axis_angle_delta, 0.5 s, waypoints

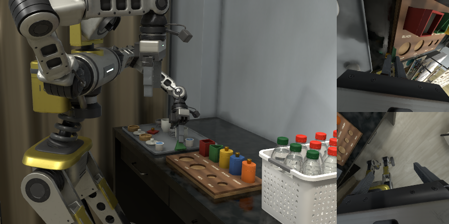R 303 -265 392, 0 0 -100, 0 -100 0, 110. L 315 313 67, 10 -56 -82, 40 -73 55, 10. Base. Camera 485 -1259 576, -14 96 -24, 99 14 2

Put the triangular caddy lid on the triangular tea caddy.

right position: 0.0 0.0 0.0
left position: 4.3 2.7 1.2; rotation: 0.96 0.14 -0.24 19.5; gripper: 0.7
base: 0.0 0.0 0.0
